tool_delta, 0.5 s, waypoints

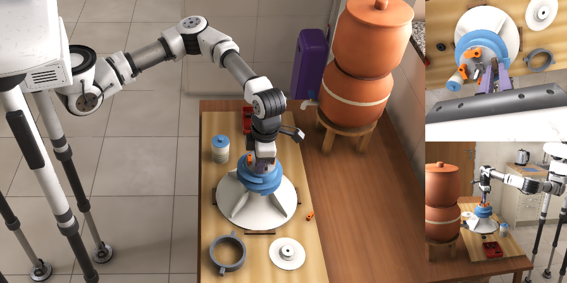R 134 874 762, -1 100 0, 4 0 -100, 12. Camera 1078, 0 72 70, 100 -1 0

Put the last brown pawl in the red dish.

R503494460500500500496
